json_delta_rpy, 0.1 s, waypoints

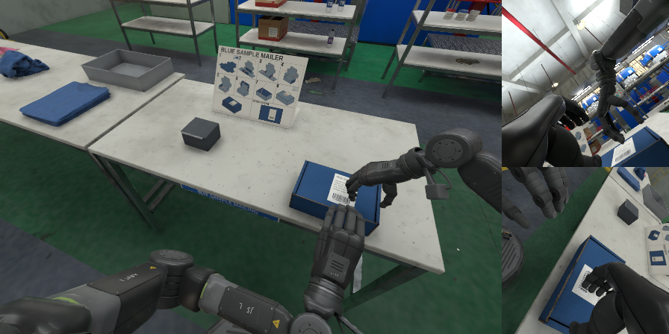R 437 -266 923, -6 -16 -98, 36 92 -17, 56, tips 15 12 124, 21 83 125, 4 82 125, -12 83 122, -28 85 110. L 320 -171 972, 84 -28 -47, -43 18 -88, 56, tips 15 -11 125, 21 -82 126, 4 -82 126, -13 -83 121, -28 -85 109. Base. Head 7 46. Camera 85 8 1404, 67 9 -74, 12 -99 0

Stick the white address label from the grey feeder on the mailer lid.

{"right": {"position": {"x": -6.1, "y": -45.5, "z": 17.8}, "rotation": {"roll": 3.4, "pitch": -1.4, "yaw": -6.0}, "grip": 0.59, "thumb": {"thumb_x": 0.1, "thumb_y": 0.9, "thumb_z": 0.0}, "index": {"index_x": 0.0, "index_y": -0.2, "index_z": -0.7}, "middle": {"middle_x": 0.0, "middle_y": 0.2, "middle_z": 0.0}, "ring": {"ring_x": 0.1, "ring_y": -0.8, "ring_z": 0.0}, "little": {"little_x": 0.1, "little_y": 0.0, "little_z": 0.0}}, "left": {"position": {"x": -1.4, "y": -0.5, "z": 0.3}, "grip": 0.57, "thumb": {"thumb_x": 0.1, "thumb_y": -0.1, "thumb_z": 0.0}, "index": {"index_x": 0.0, "index_y": 0.1, "index_z": 0.0}, "middle": {"middle_x": 0.1, "middle_y": 0.0, "middle_z": 0.1}, "ring": {"ring_x": 0.0, "ring_y": -0.2, "ring_z": 0.0}, "little": {"little_x": 0.0, "little_y": 0.3, "little_z": -0.2}}, "base": {"forward": -0.3, "left": 0.0, "turn_left": 0.0}, "head": {"pan": 0.3, "tilt": 0.0}}
